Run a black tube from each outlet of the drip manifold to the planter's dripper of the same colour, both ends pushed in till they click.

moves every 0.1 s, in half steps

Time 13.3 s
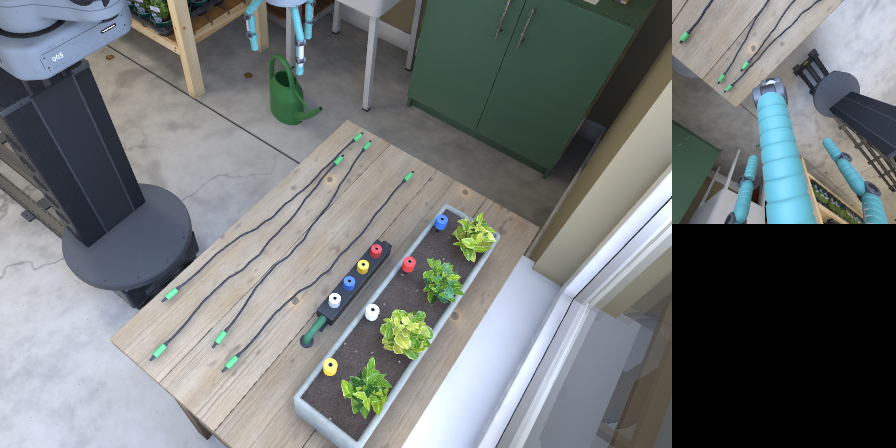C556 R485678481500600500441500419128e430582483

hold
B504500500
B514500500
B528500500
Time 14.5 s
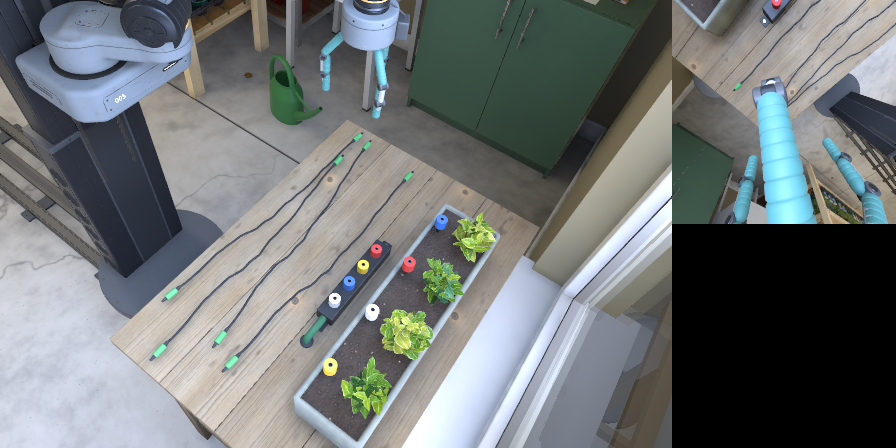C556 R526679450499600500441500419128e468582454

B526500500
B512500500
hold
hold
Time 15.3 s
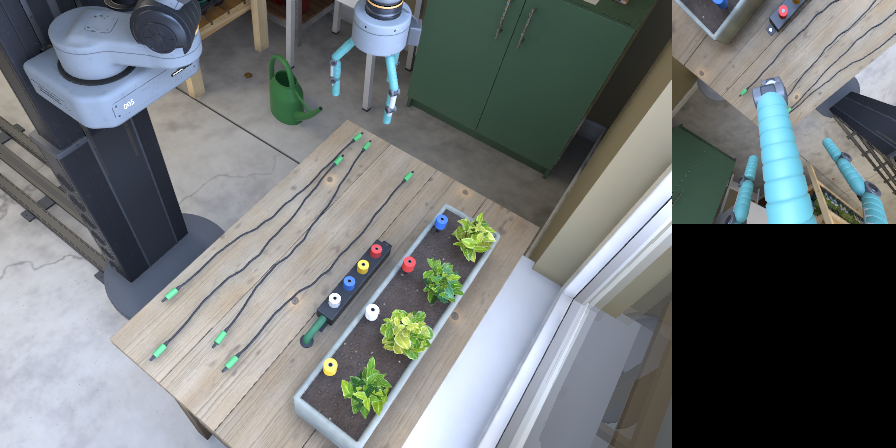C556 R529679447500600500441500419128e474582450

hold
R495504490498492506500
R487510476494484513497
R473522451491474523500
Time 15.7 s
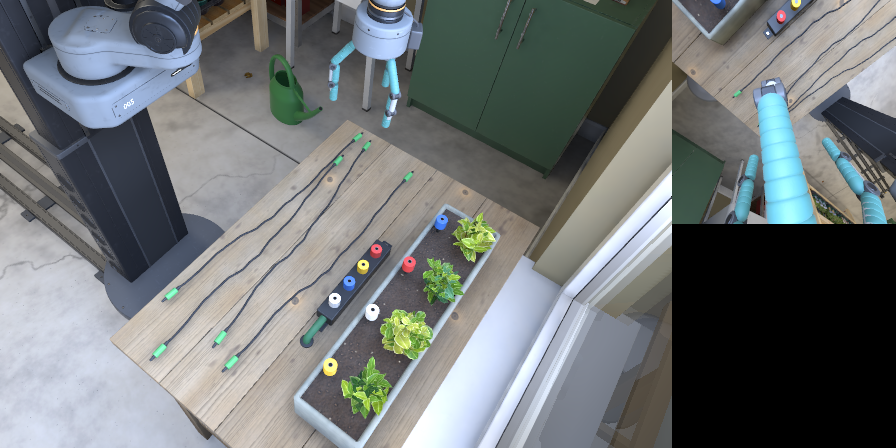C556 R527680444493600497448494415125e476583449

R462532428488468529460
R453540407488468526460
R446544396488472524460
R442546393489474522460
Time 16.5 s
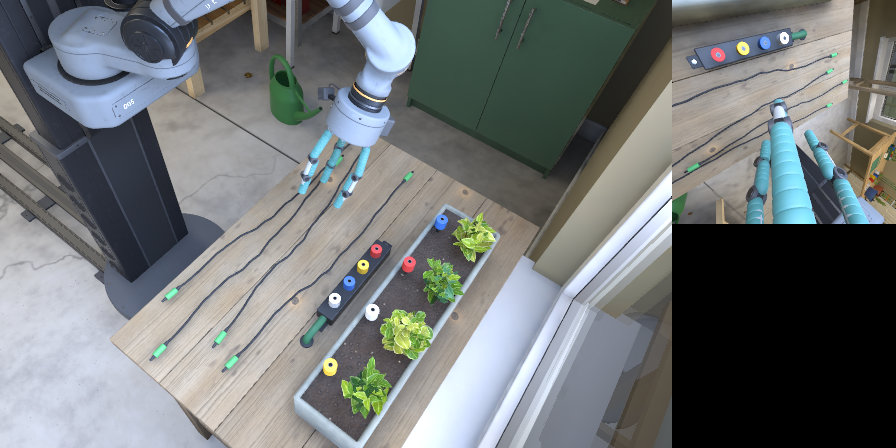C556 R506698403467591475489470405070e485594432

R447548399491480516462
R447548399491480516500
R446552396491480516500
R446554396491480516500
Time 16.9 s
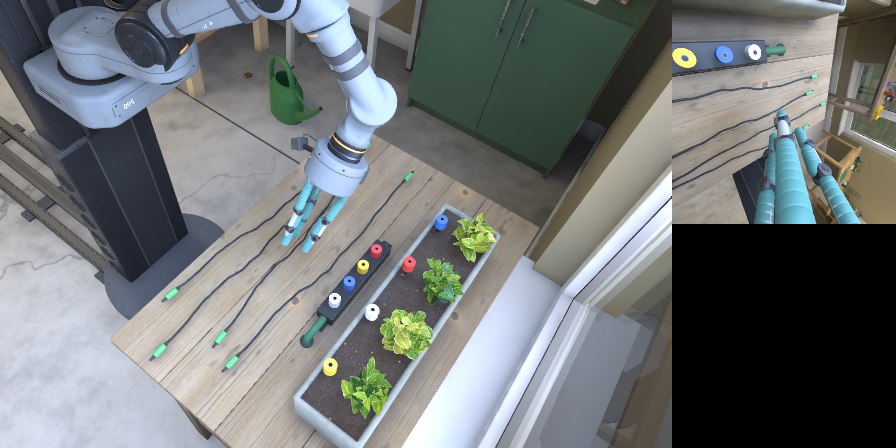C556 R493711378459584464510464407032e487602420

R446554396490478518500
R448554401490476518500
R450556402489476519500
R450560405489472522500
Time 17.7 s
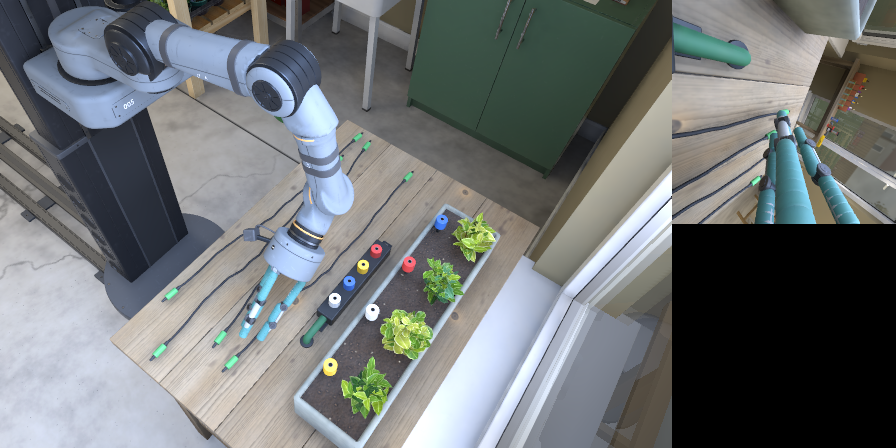C556 R474733344454565440549462422032e489628399

hold
hold
hold
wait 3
R492506491500500500497
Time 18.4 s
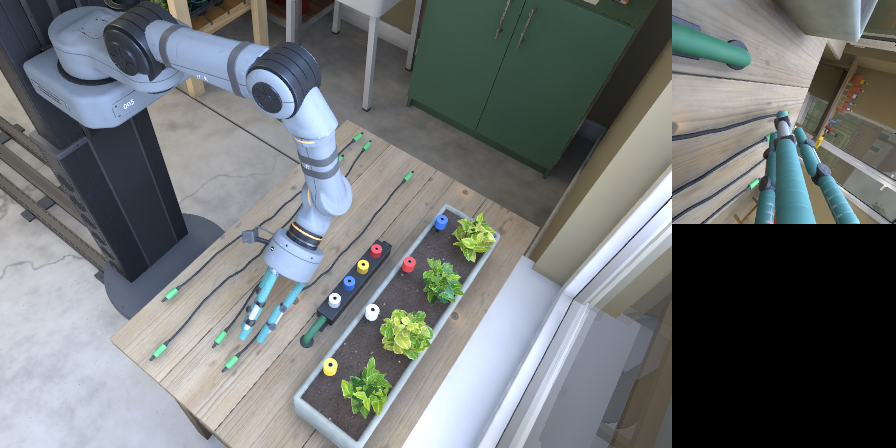C556 R474733343455565438551462423032e489629399

R483512480499502502494
R473520469
R470524464500502500493
R475524468
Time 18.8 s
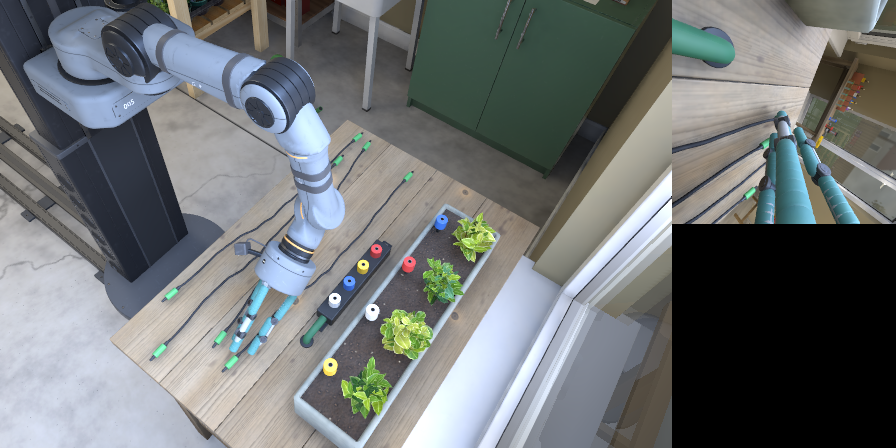C556 R469737337453564439550462422032e486633393

R484520479500502500500
R491516489
R495512496498500499495
R498508496
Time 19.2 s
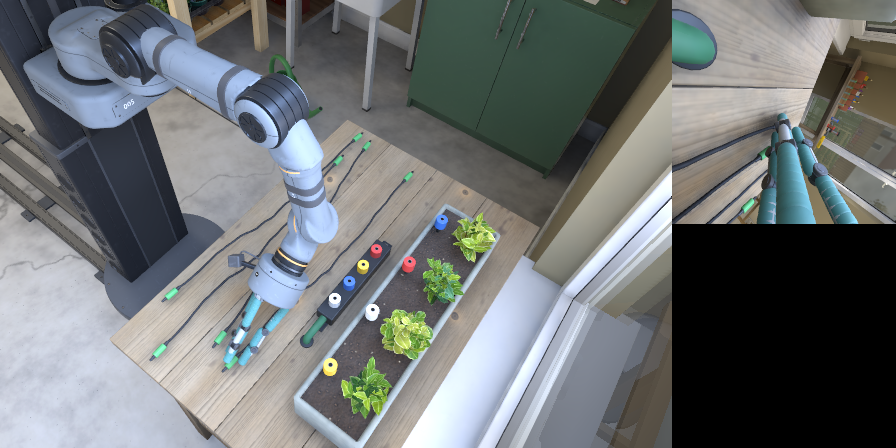C556 R467741334453564439549461422022e485637390

R500506497
hold
R500502500
R500502500500500500478
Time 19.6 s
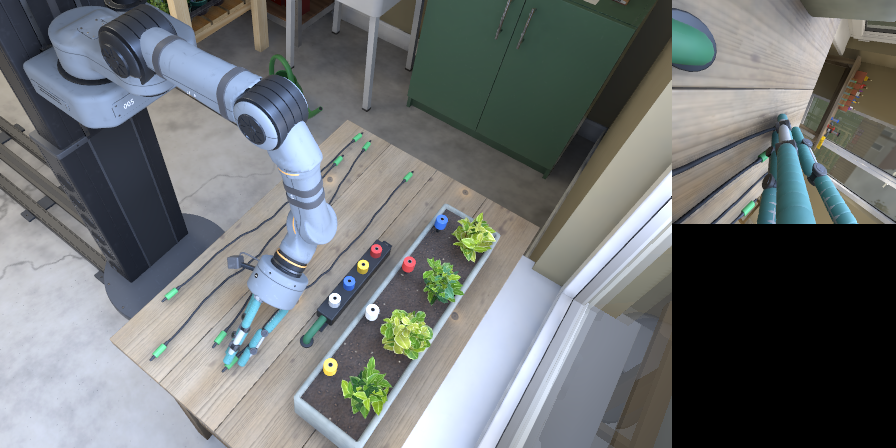C556 R466741334453564439549461422022e484638390

hold
hold
hold
hold
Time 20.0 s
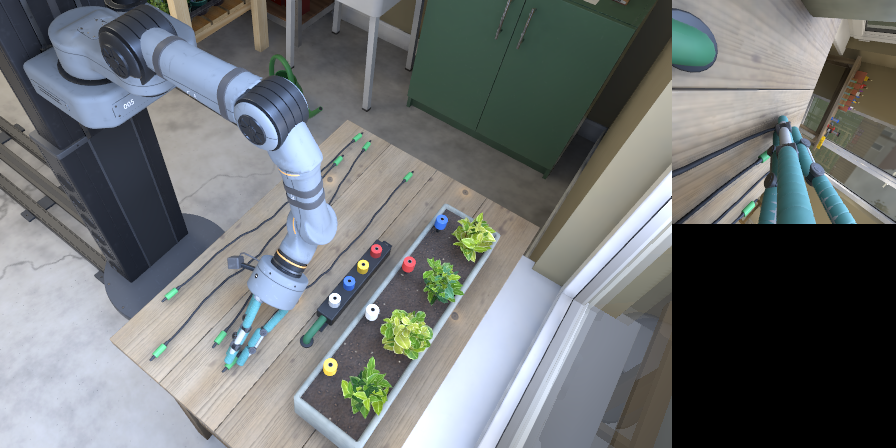C556 R466741334453564439549461422016e484638390

hold
hold
hold
hold
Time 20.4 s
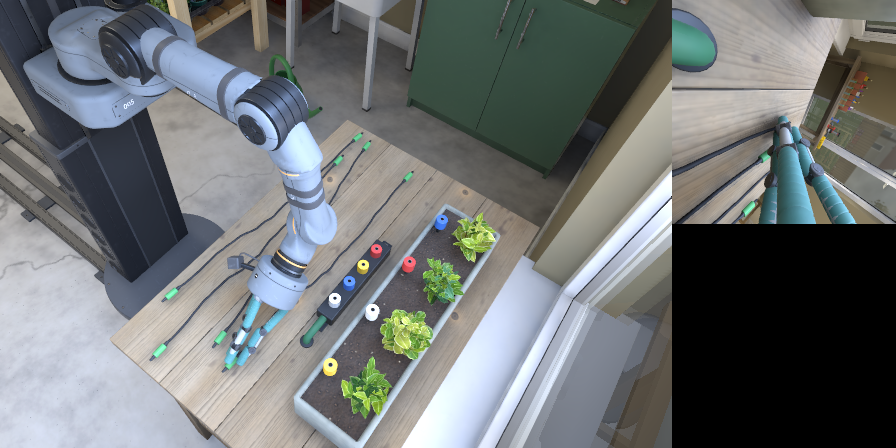C556 R466741334453564439549461422015e484638390

hold
R500488500
R500472500501500498500
R502444504506502492500
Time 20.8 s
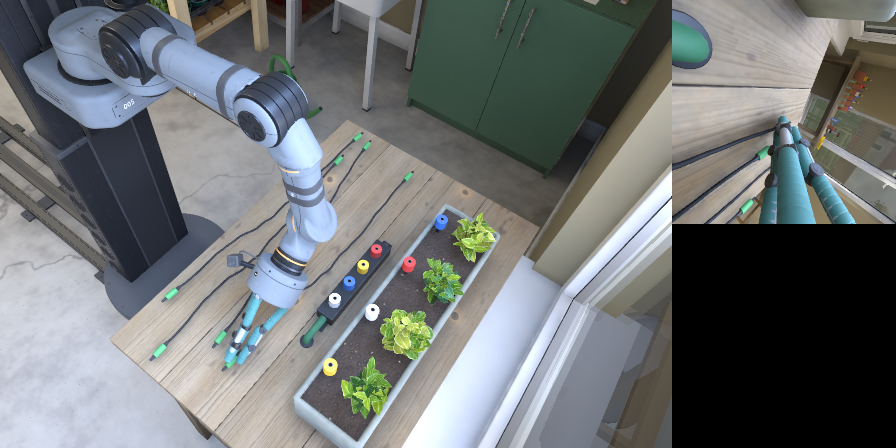C556 R467739334454564439549461422014e484635390

R505418507513506485500
R512398510522510474500
R517390514530512465500
R524394521534514460500
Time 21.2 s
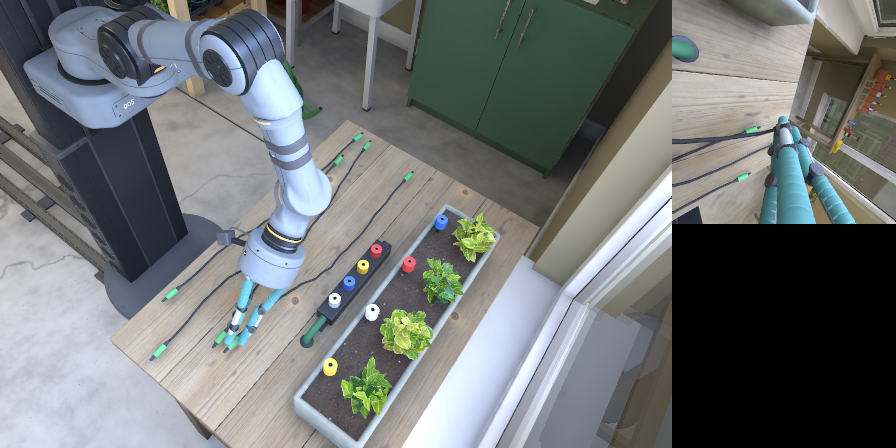C556 R469718336464580452538465414014e473607390

R533406523532516459500
R543420526534514458500
R549436529535514456500
R553454530535512456500
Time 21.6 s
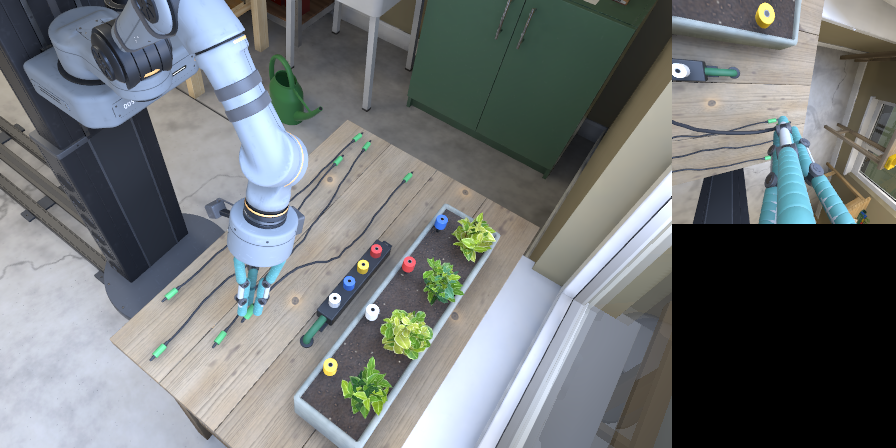C556 R478700342487596476519479404014e457589392

R558468531533512455500
R564482533535512453500
R565496535535514453500
R564512533535514453500
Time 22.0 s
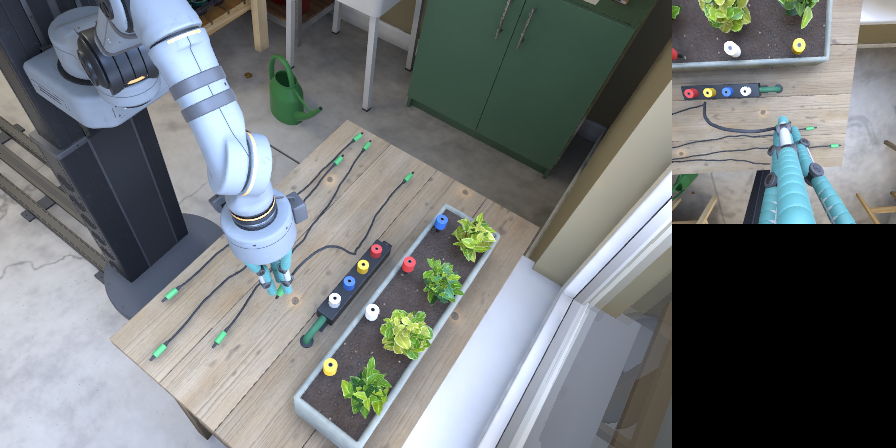C556 R490696349517599500506499400014e448587386

R563526530535512453500
R563542530535512453500
R562558529533514455500
R557572522524512465500
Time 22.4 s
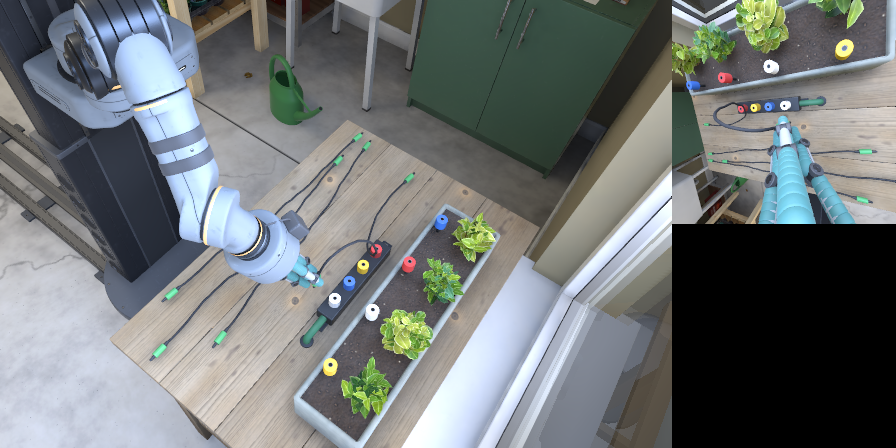C556 R503705356547586521500524403014e445597374

R548580517515508476500
R537570516506504487500
R523550509502502494500
R510526503
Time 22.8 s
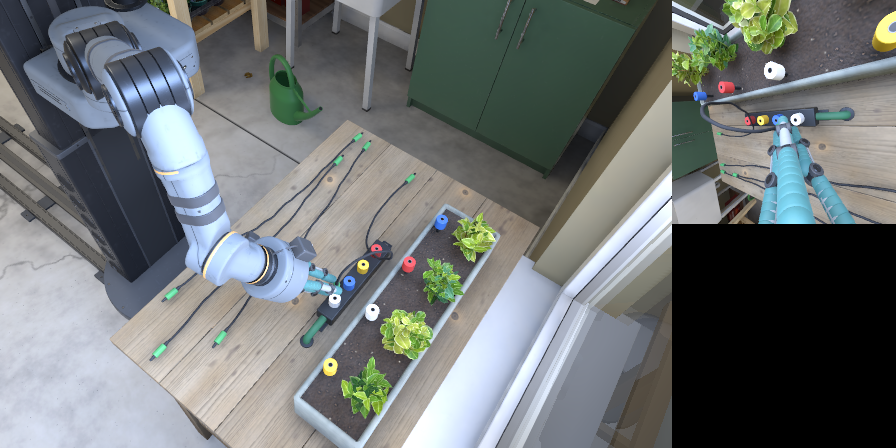C556 R511718360557578525500531405014e450611367

hold
hold
hold
hold
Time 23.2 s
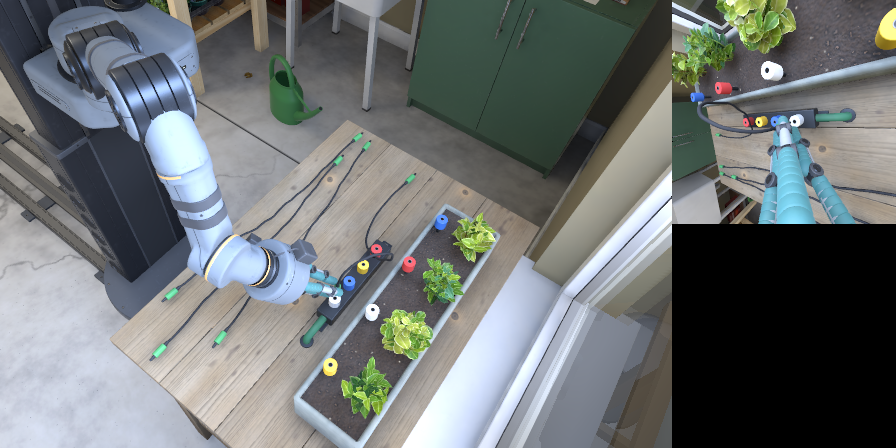C556 R511720360558578525499531405014e451612367

hold
hold
R500508500500500497500
R499516502501500496500
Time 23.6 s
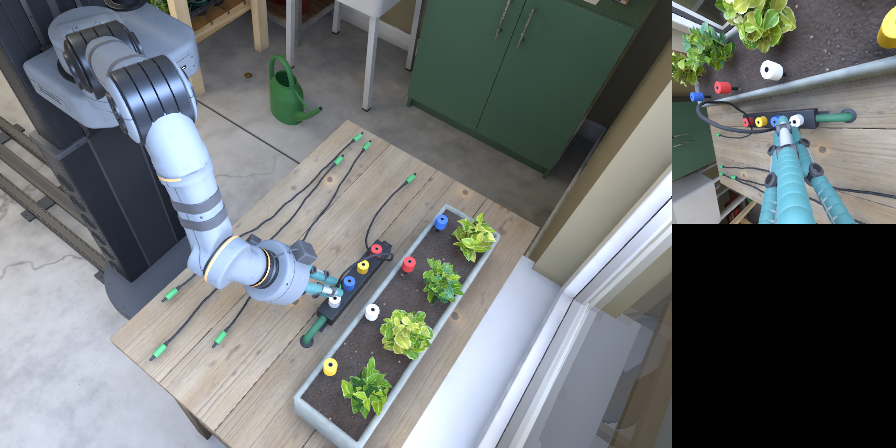C556 R511722360558577525500531405014e451612366

R497518500
R498518499501500498500
R500516500
R500516500
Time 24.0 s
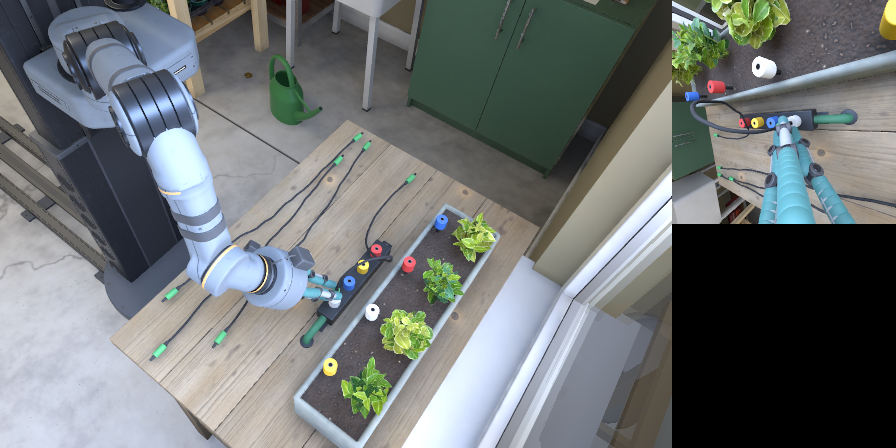C556 R511725360559576526500532405015e451616365

R499520502499500502500
R499528504498500506500
R498538506498500509500
R498544506498498512500
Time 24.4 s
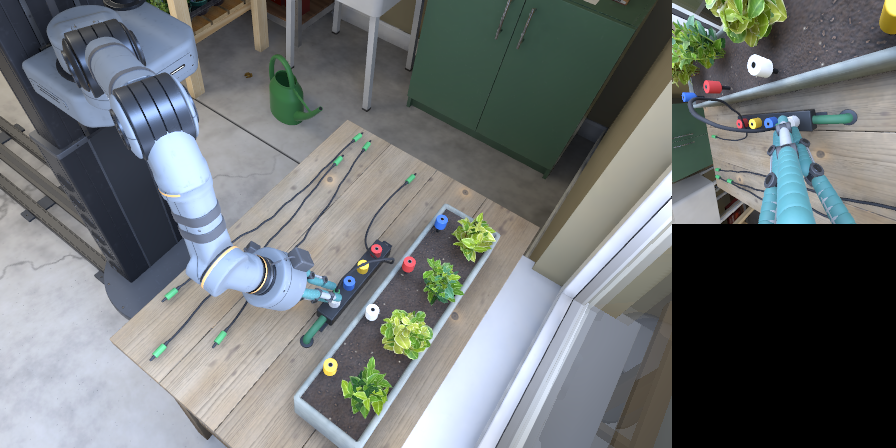C556 R511727360560576525499532405015e452618364

R498546506
R499546507
R499538507
R500528506498498509500
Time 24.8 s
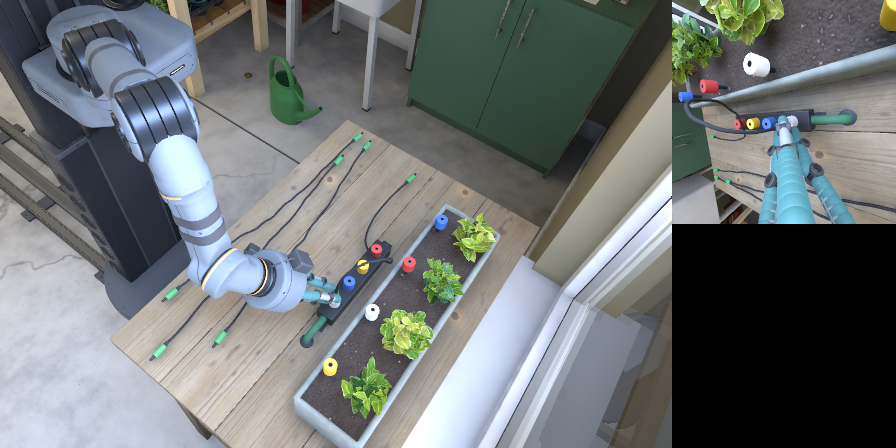C556 R511728360559576525500532405015e452619364

R500514503499498504500
R503498500500500500500
R503496500
hold
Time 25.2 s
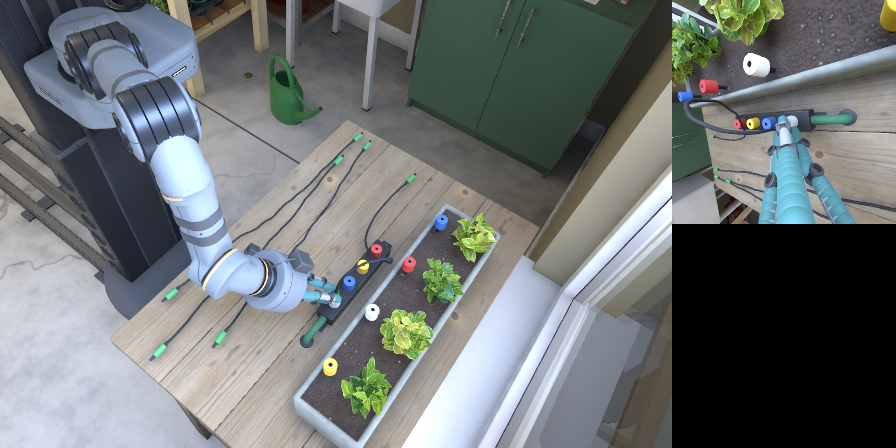C556 R511728360559577526500532405015e451618364

hold
R499500502500500500500
hold
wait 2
R500500500500500500510
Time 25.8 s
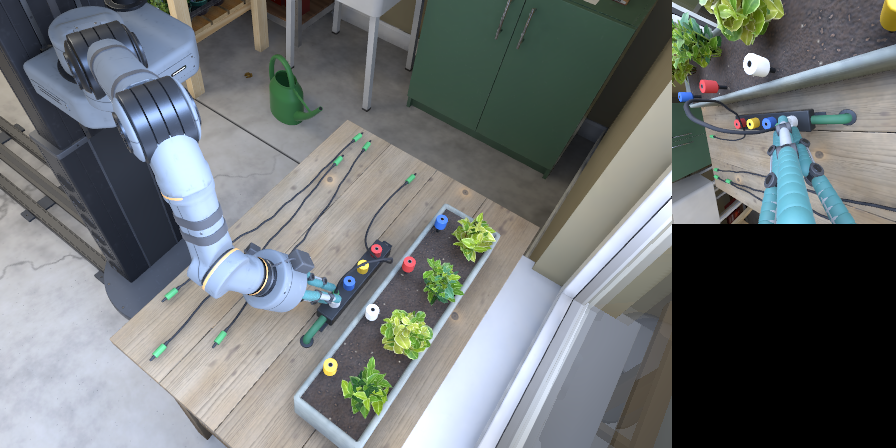C556 R511728360559577525500532405015e452618364

R500500500500500500508
hold
hold
R496494499500500500509
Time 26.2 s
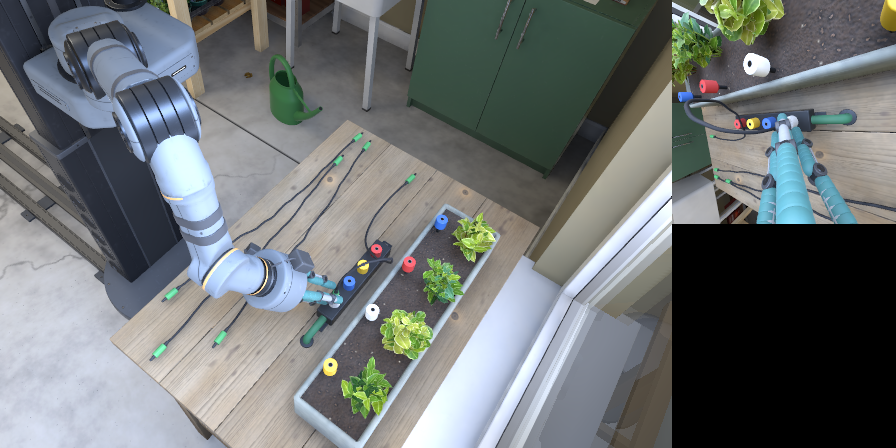C556 R511728360559577525500532405023e452618364

R487480494501500498500
R474462488
R459444483503504500500
R452432485507512504500
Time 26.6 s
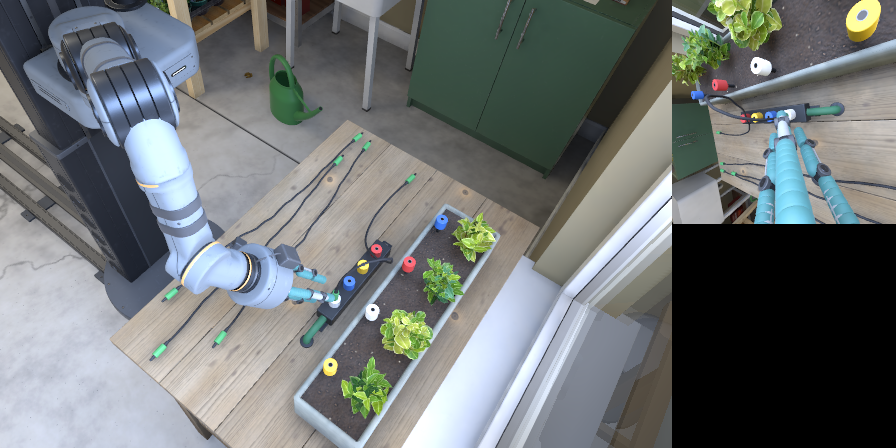C556 R506720358560576525498533405032e446611364

R456430494519528508500
R466432506528540511500
R483440520532546512500
R499448536536548513500
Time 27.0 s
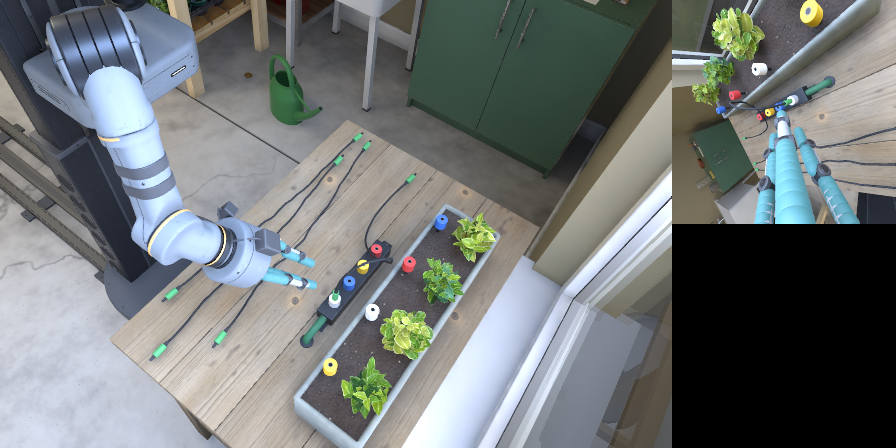C556 R498704359561576522467549420032e439597369

R516456553539546512500
R528466563542544512500
R540474573543542511500
R548482580545542512500
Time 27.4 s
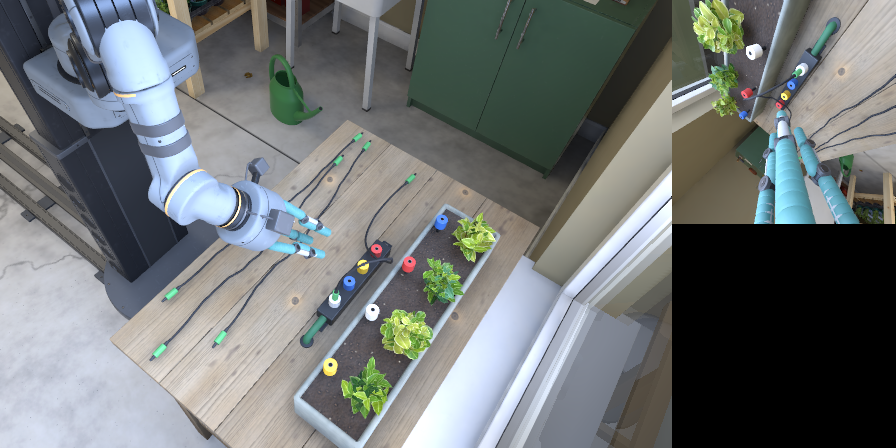C556 R505697373562575524440565454032e442590379

R552490587546540513500
R558496589548538515500
R561502589548536515500
R561510589550534516500
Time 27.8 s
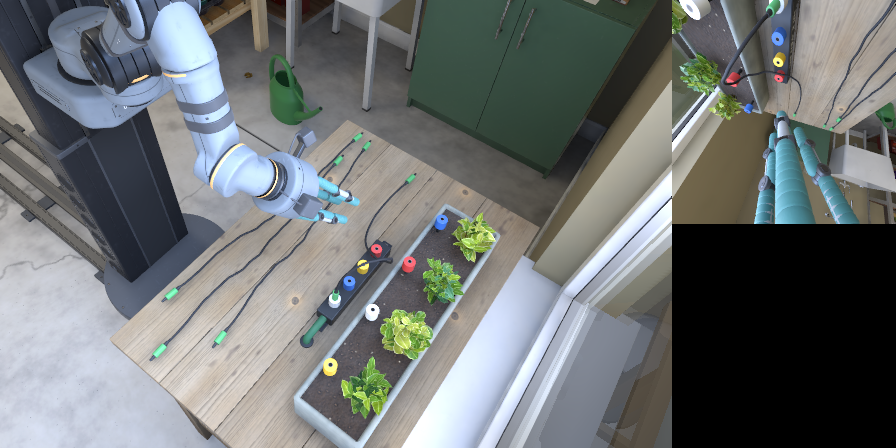C556 R517696393561572533424565497032e452589387

R559516587548534517500
R562520584547534519500
R562526582546532523500
R559532579545532525500
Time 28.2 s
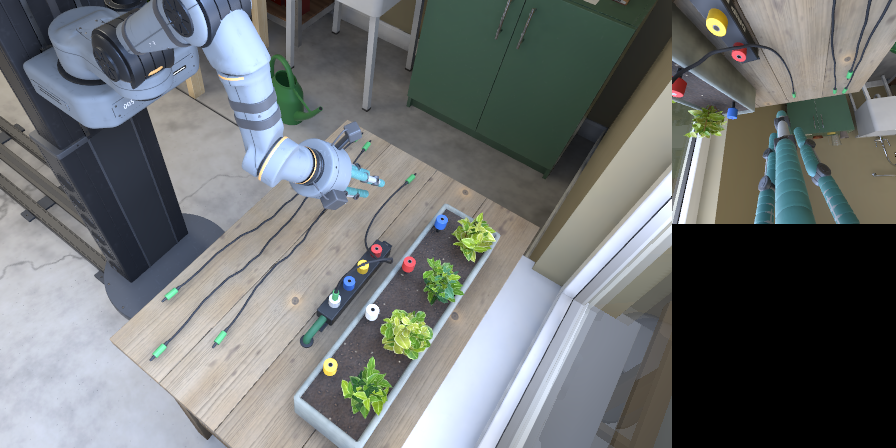C556 R530702412559569543419546537032e466595394

R557538575545534525500
R555542571543534526500
R552548565543534529500
R549554560542534531500
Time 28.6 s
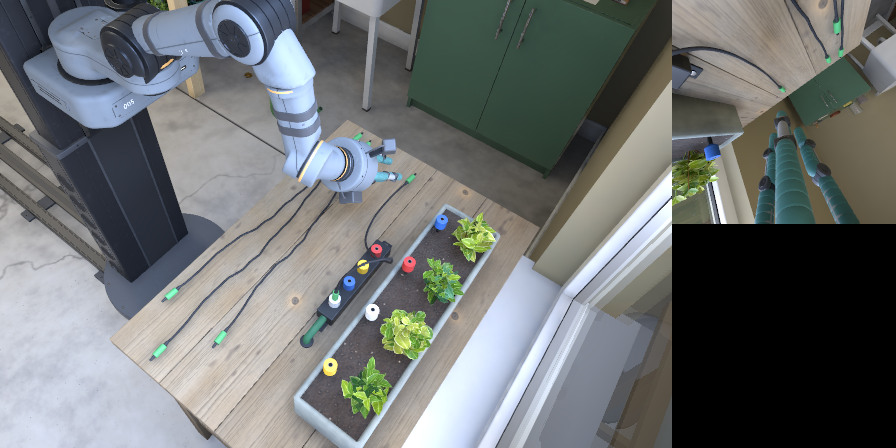C556 R541710425556566550425516564032e480606400

R545562555539534531500
R541566548537536534500
R534570540535536535500
R527566531531532532500
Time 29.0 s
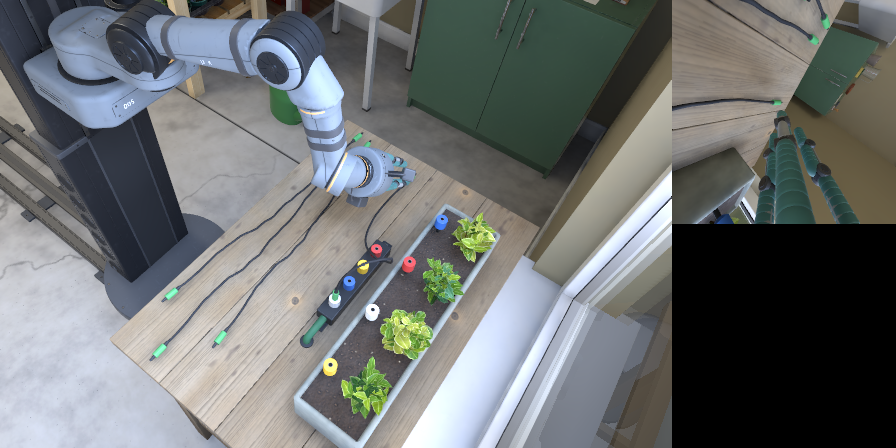C556 R550726438552565556447473581032e490621405

R520552520523526522500
R512532510514518514500
R505514504
R500504500
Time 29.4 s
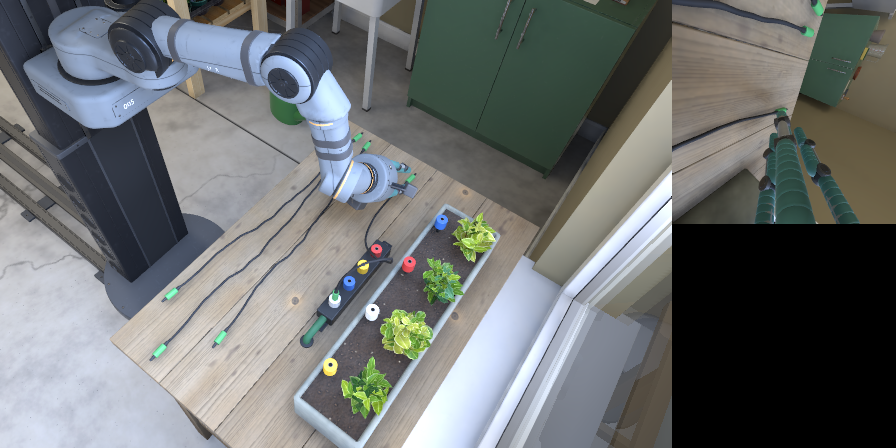C556 R552732440552564556459461583032e493629407

hold
hold
hold
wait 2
R508508509500498500497
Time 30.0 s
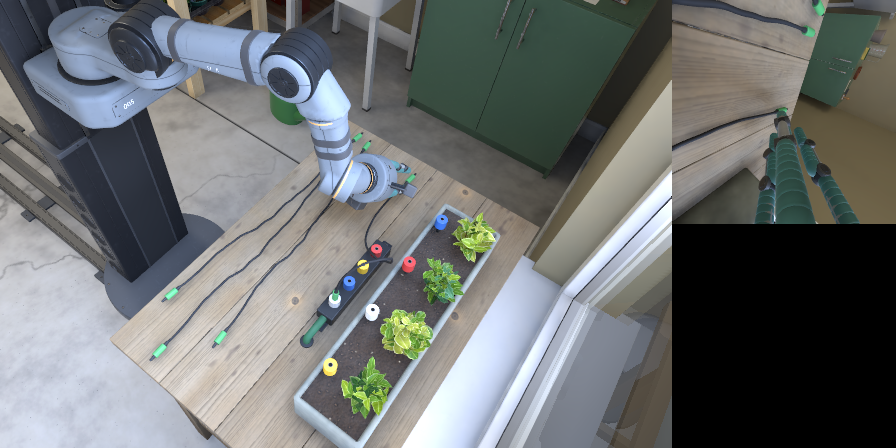C556 R552732440552564556459462583032e493629407

R516516519500496500494
R525524529500494500500
R528530532500494500497
R524528528
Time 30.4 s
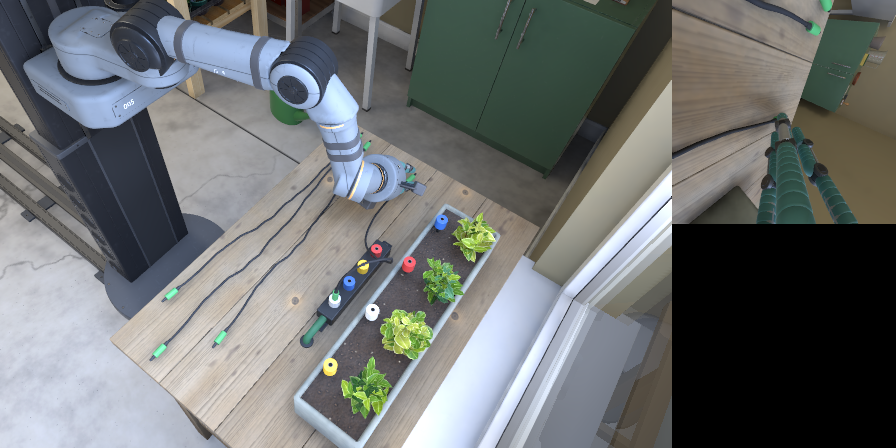C556 R557737445550564558455462581025e496635411

R516524519500498500500
R509516511
R506512505500500500497
R503508503
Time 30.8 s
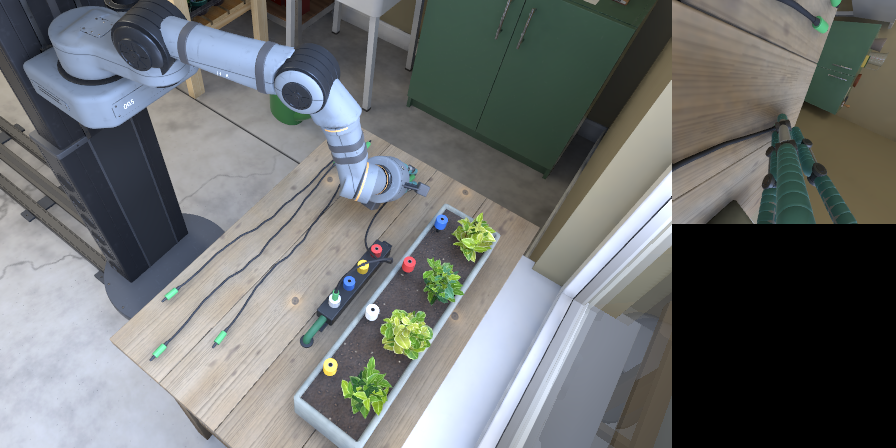C556 R559741448549564559454461580022e497640414

R502506501
hold
hold
R500506503500500500490
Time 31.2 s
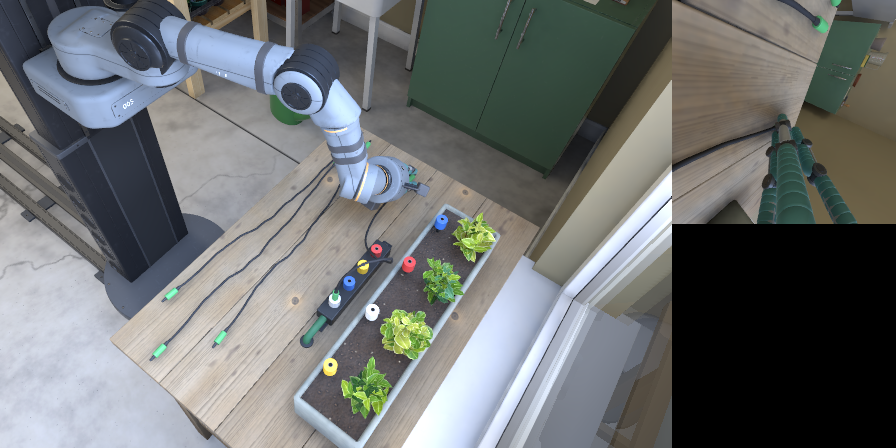C556 R559741448549564559454461580021e497641414

R500506503500500500490
R500504503500500500481
hold
hold
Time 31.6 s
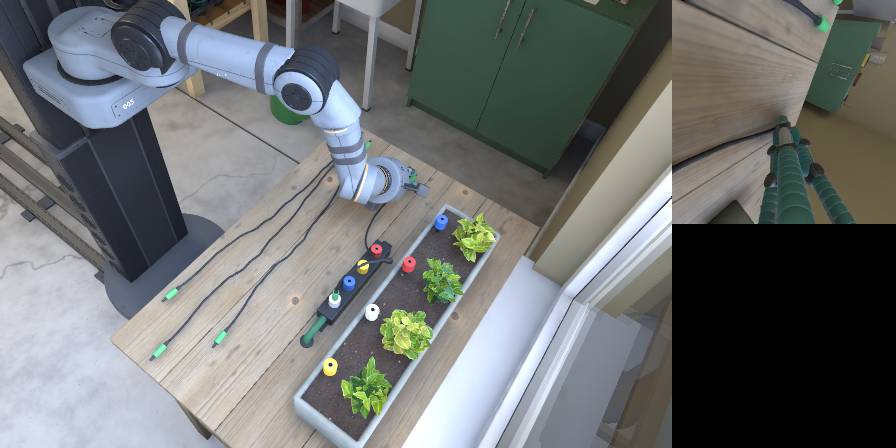C556 R559742448550564559455462580016e497641414

hold
hold
hold
hold
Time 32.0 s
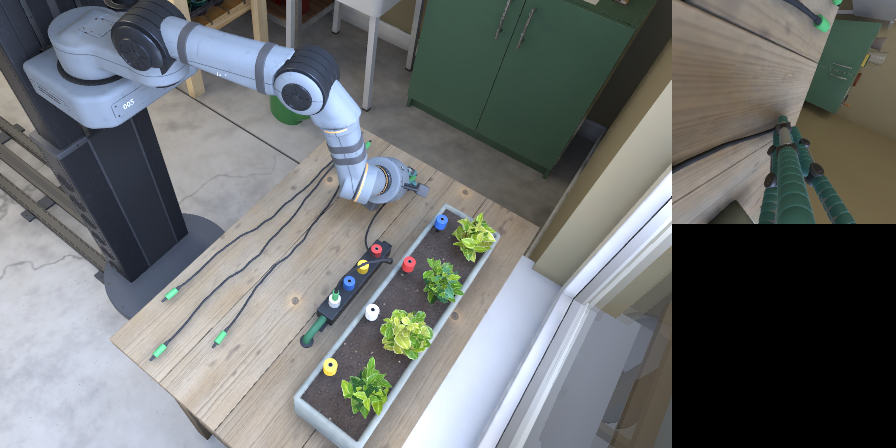C556 R559742448550564559455462580015e497641414

hold
R500492503
R499476502499498502500
R495448493491494508500
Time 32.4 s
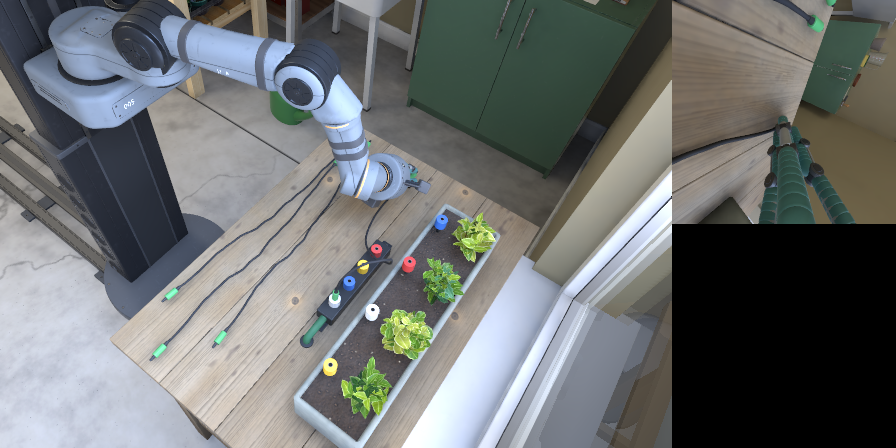C556 R559738449548565558454462580015e497638414

R489428485484490515500
R484418476475484523500
R482416466470480529500
R479420451466478531500
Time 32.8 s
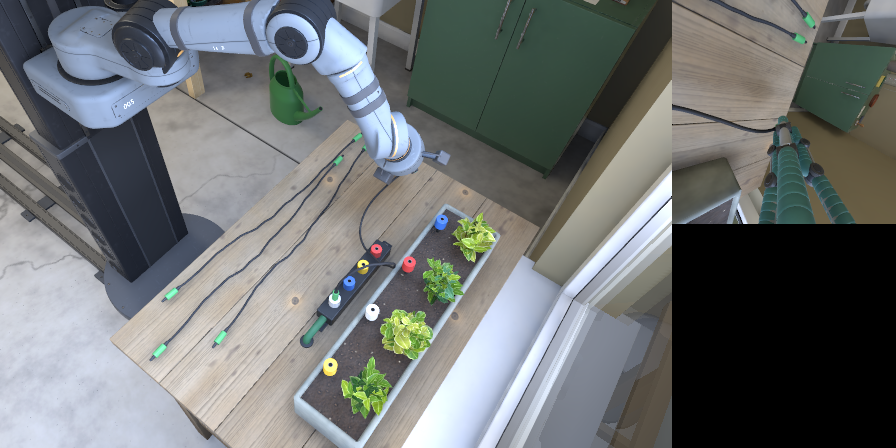C556 R556720443530582549450470581015e495619418

R476428435464476530500
R471432417464474527500
R464436404462472526500
R460446395464472524500
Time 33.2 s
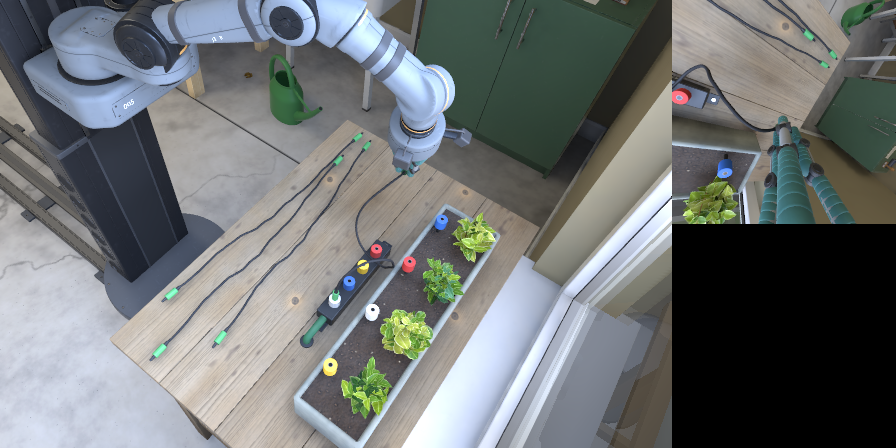C556 R550706425506596528439481577015e493612420

R460454390463472521500
R460464384463472516500
R459472381462470510500
R459478378461470506500
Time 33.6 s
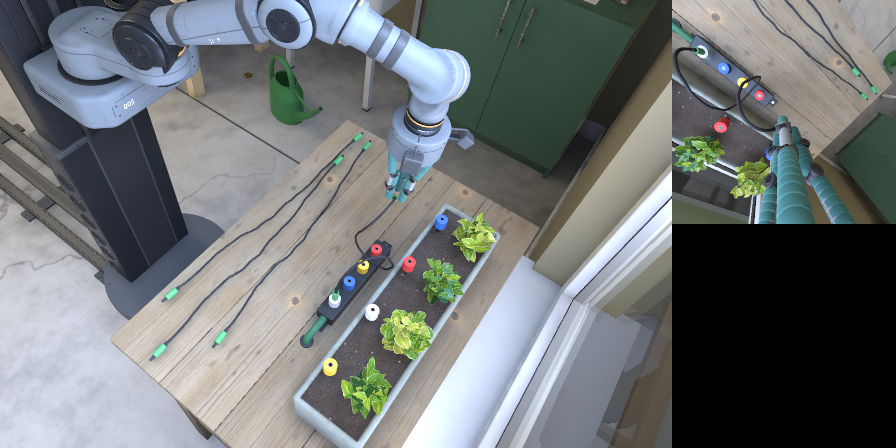C556 R542699400494600502425494566015e492612418

R461484380458470503500
R463490379455472501500
R466496382452472498500
R471502389449474496500
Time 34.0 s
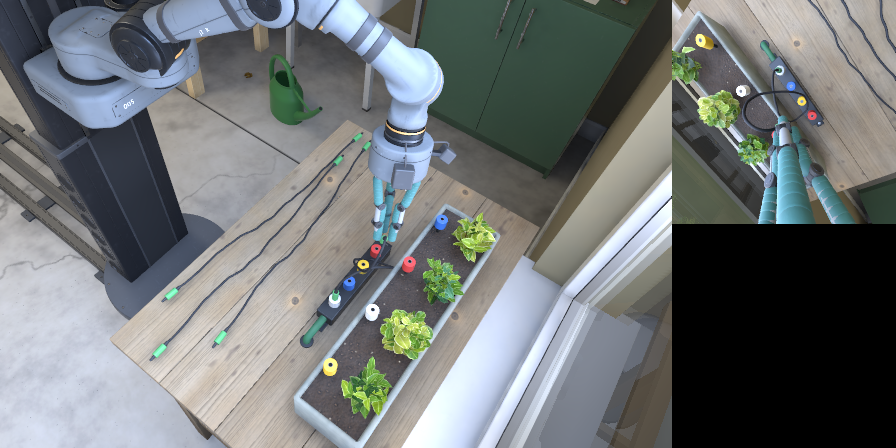C556 R535697378496596473414511550015e486603417

R475506400449476496500
R480512409453480497500
R487520413459482496500
R491524427471488497500
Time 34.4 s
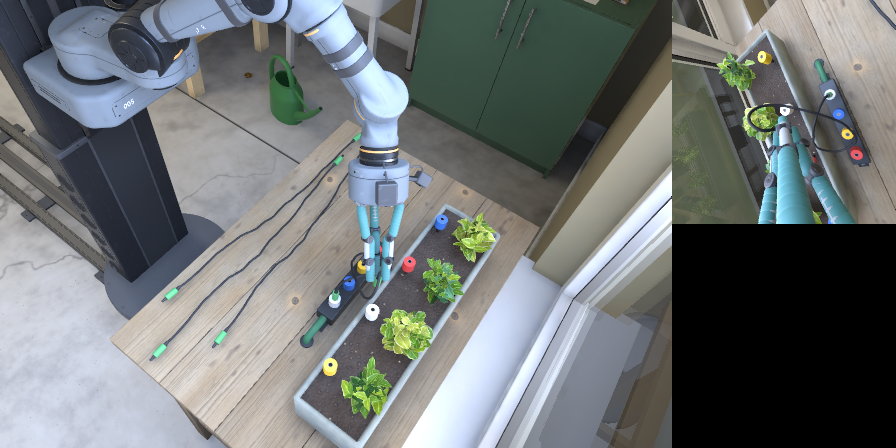C556 R531700356507580440408529528015e484600416

R496522446486494498500
R496514471
R498506487
hold
